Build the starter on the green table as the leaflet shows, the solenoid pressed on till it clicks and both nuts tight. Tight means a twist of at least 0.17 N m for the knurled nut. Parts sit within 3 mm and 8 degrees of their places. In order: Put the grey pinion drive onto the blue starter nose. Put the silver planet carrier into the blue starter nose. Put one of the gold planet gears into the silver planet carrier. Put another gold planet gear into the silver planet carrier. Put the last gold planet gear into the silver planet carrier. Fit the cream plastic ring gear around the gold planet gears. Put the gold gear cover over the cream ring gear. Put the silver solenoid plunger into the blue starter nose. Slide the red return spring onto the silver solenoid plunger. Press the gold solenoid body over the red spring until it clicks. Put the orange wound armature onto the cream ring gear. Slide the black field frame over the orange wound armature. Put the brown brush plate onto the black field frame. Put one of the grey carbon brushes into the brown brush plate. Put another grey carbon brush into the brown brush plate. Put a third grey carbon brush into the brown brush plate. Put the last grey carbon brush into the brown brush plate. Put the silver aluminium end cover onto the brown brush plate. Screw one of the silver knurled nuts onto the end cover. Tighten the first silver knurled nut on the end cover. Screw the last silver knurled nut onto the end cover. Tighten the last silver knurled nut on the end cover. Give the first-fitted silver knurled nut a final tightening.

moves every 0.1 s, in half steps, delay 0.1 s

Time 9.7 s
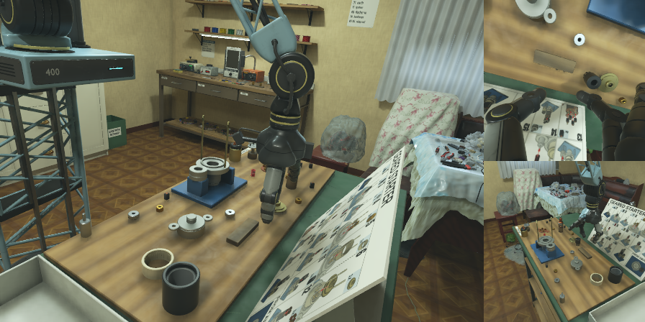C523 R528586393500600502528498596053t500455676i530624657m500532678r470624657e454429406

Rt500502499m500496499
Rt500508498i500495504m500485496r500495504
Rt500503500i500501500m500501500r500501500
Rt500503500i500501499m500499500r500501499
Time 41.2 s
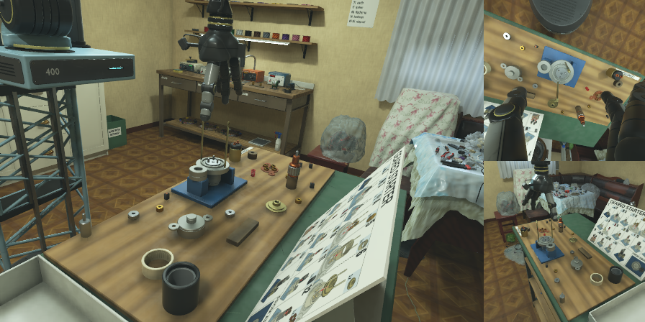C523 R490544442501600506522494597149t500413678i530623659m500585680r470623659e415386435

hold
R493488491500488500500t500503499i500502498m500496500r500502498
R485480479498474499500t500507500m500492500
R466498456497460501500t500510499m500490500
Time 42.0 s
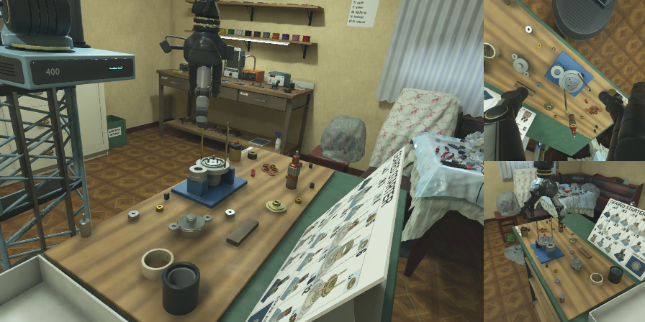C523 R480548430499600504486496599132t500420676i530622659m500576678r470622659e411386427

R445596432497460498500t500506499m500489500
R449602437498464499500t500506499m500489500
R453606442498470499500t500507499m500489500
R460610450497480501500t500508500m500488500
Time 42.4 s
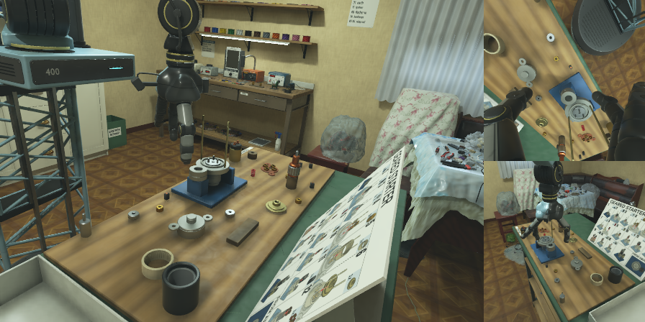C523 R469567416499600503457497590111t500428676i530622660m500562678r470622660e417395413

R466610459496490500500t500509500m500488500
R477594472t500509500m500488496
R486572485498500499500t500509500m500489491
R493548491t500509500m500489486
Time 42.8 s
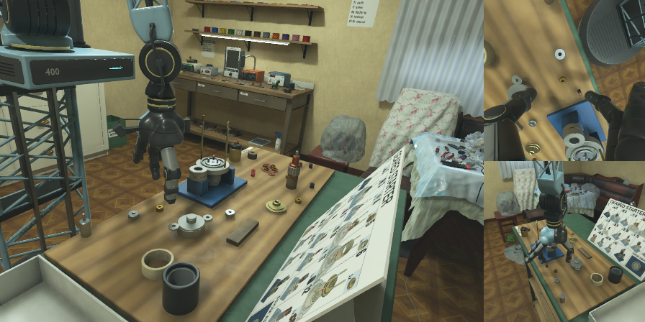C523 R462589407499600502448498585087t500437676i530622660m500548677r470622660e432408405

R496532495t500510500m500490486
R500516500t500510500m500490491
R502508501t500510495m500490495
R501504498t500511490m500490498
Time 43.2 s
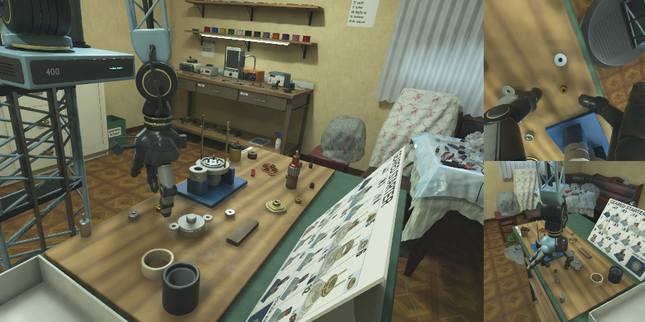C523 R461597406499600502448498585063t500447676i530622660m500533662r470622660e439414405

Rt500511485m500490499
R500500500t500510486m500495500
Rt500510490m500495500
Rt500508495
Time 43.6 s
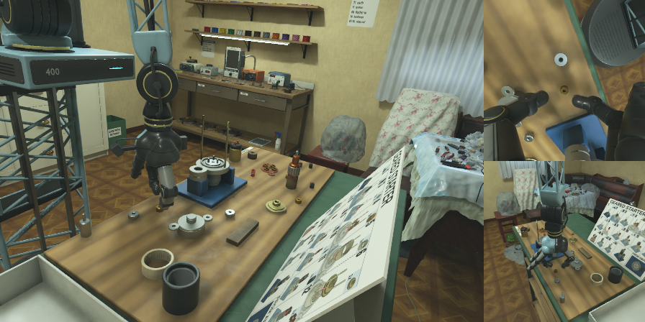C523 R461597406499600502448498586037t500462662i530622660m500522660r470622660e440414406

Rt500507499
Rt500506501
Rt500506501
Rt500505500
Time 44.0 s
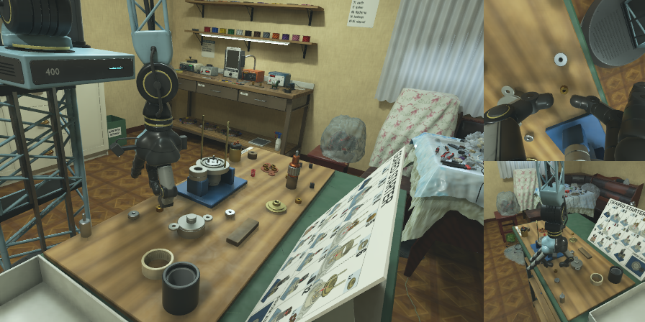C523 R461597406499600502448498586026t500471657i530622660m500520660r470622660e440414406

R500504500t500505500
R501520503t500500499
R501534505t500501499i500501499m500496499r500501499
R501536505t500501500i500503497m500500501r500503497
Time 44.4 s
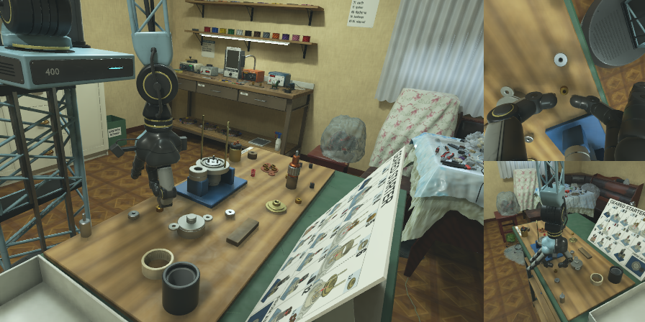C523 R461599406499600502448498586021t500476658i530622660m500520660r470622660e442415406

R499526502m500499500
R498516499t500504499i500501499m500496498r500501499
R500510500t500502500i500505496m500501500r500505496
hold
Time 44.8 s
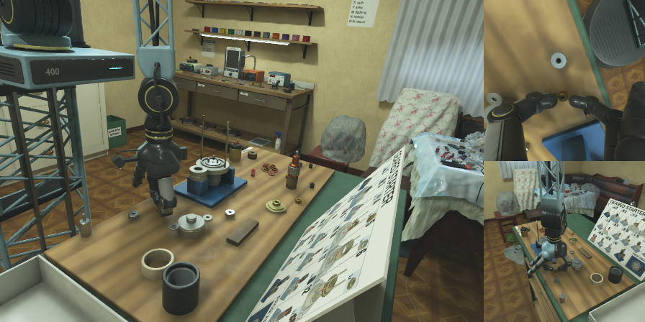C523 R461605407499600502448498586018t500477657i530621660m500518659r470621660e448420408

Ri500504496r500504497
R498500499i500501499
hold
hold
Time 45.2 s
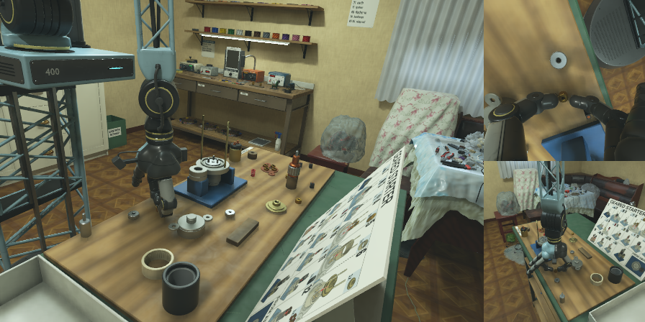C523 R461605407499600502448498586018t500478658i530625657m500519660r470625656e449421408

hold
Rt500504500m500497500
Rt500505500m500495500
hold
Rt500501500m500499500
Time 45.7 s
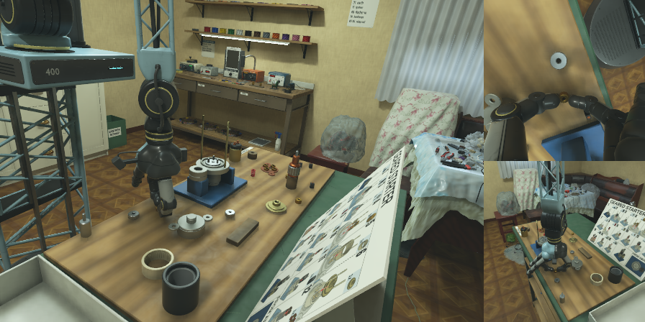C523 R461605407499600502448498586012t500481658i530625657m500516660r470624658e449421408

Rt500500499i500498501m500498498r500500499
Rt500502498i500493506m500496497r500496503
Ri500493506r500493506
Ri500492506m500496499r500494505
Ri500492506r500496503
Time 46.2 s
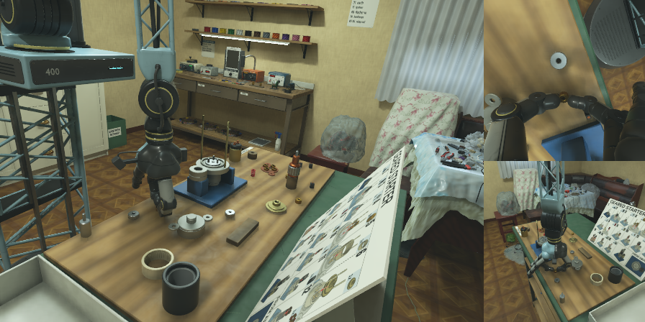C523 R461605407499600502448498586011t500481657i530619662m500515659r470616665e449421408

Ri500492506r500497502
Ri500492505r500497502
R500500500i500492505r500497502
R500498500i500493504r500496502
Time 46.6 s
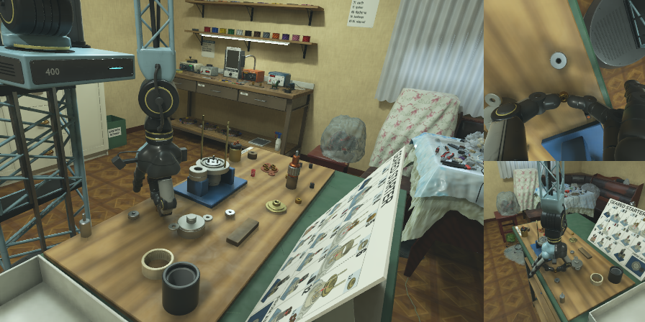C523 R461605407499600502448498586010t500481657i530610668m500515659r470612667e449421408

R500496500t500503500i500493504r500496502
R500494500r500496502
R500482500t500503499i500496502m500496499r500494503
R500468500r500494503
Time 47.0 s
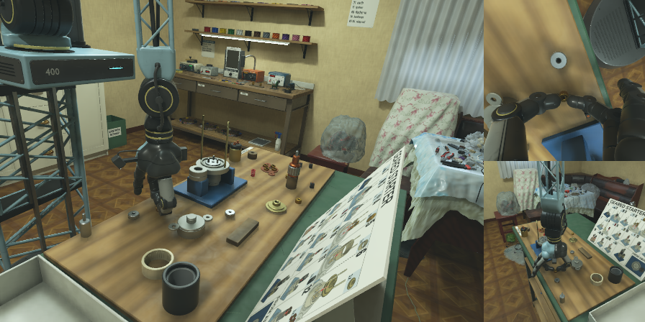C523 R461605407499600502448498586009t500482658i530602673m500514659r470607670e448420408

R500442500r500494503
R500420500500502500500t500503499m500495498
R502396501500510500500e395422495
R504380505500520500500e384416507
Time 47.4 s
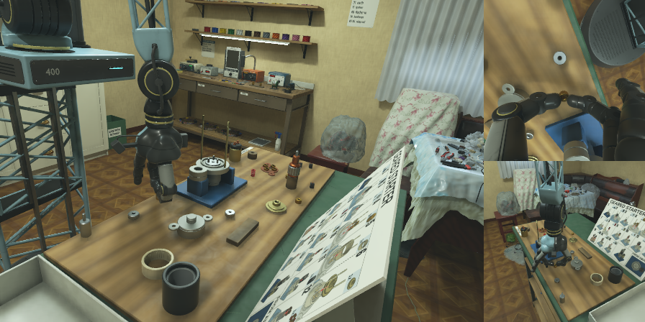C523 R461594407499600501449499586009t500482658i530600674m500514660r470601673e437411407

R510370511502528501500e382416525
R517366518502536501500e391422542
R526370527503546499500e410430560
R536376538503556499500e430438574
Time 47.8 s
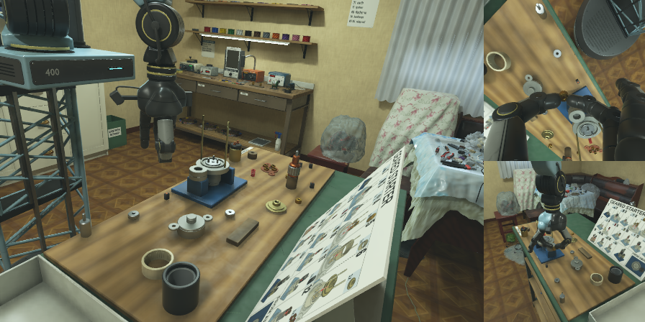C523 R463568409499600501465499594009t500482658i530600674m500514660r470600674e414394413

R547388547502568501500e452452581
R556402555502576501500e470464580
R559424561503580499500
R561448562503580499500
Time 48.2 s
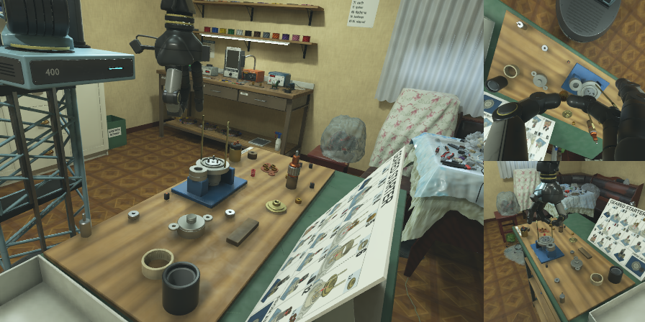C523 R472545417500600501510499599009t500482658i530600674m500514660r470600674e403383429

R558476558503576499500
R556500555503574499500
R552522553503572499500
R547548549502570501500
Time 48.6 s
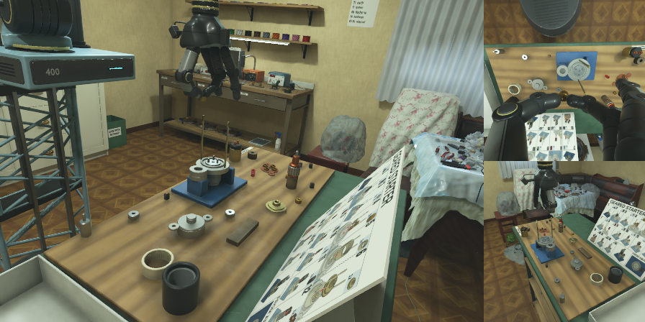C523 R483538429501600501561499579009t500482658i530600674m500514660r470600674e407382438

R544574543500568500500
R534600532501560498500
R522616522499548497500
R510610511499530497500
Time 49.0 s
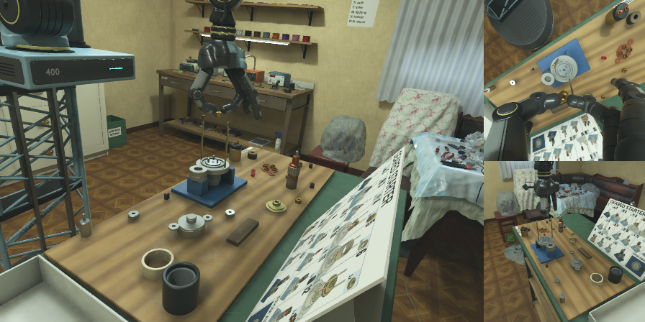C523 R492552438501600501591499542009t500482658i530600674m500514660r470600674e424389441

R502590504
R498562499
R497538498
R498522499
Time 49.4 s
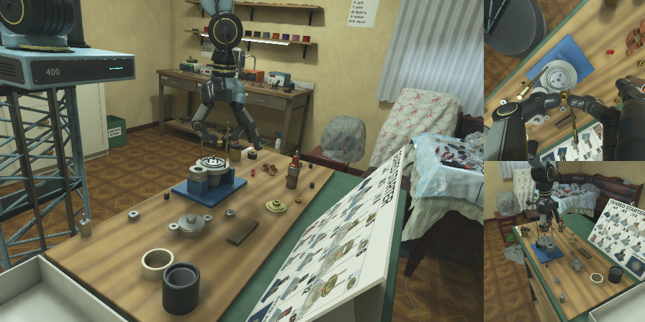C523 R494572440501600500596499529009t500482658i530600674m500514660r470600674e441400441

R500512500
R500506500
hold
hold
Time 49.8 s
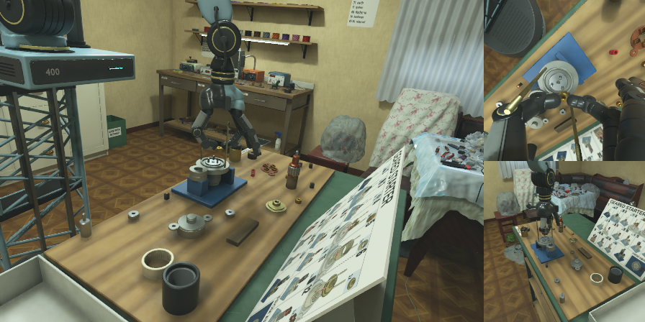C523 R494575440502600500596498529009t500482658i530600674m500514660r470600674e442401441

hold
hold
R499516497
R498530496
R498534496
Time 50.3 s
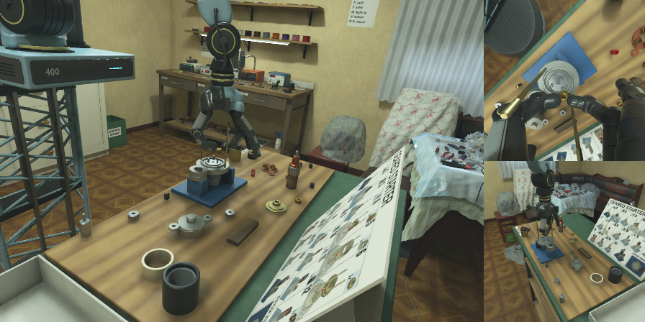C523 R493577439502600500596498529009t500482658i530600674m500514660r470600674e443401441

R498526499
R500516500
R500510500
hold
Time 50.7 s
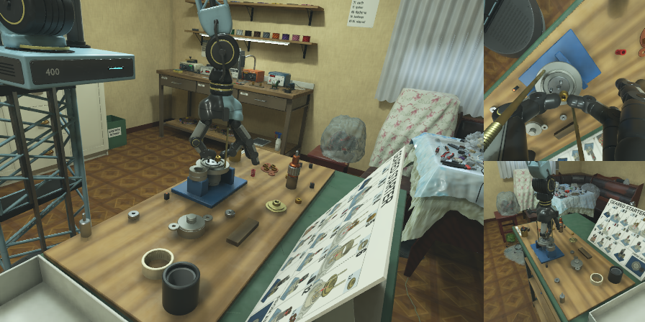C523 R493582439502600500596498529009t500482658i530600674m500514660r470600674e447405440

hold
R500500500
hold
Rm500497499
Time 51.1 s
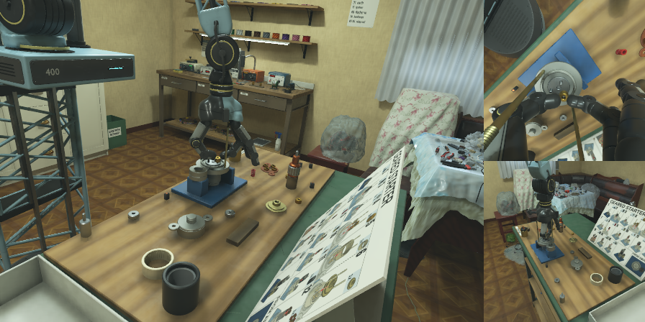C523 R493582439502600500596498529009t500482658i530600674m500514660r470600674e448406440

Rt500501500m500499500
Rt500499500m500501500
hold
Rt500498500m500501500
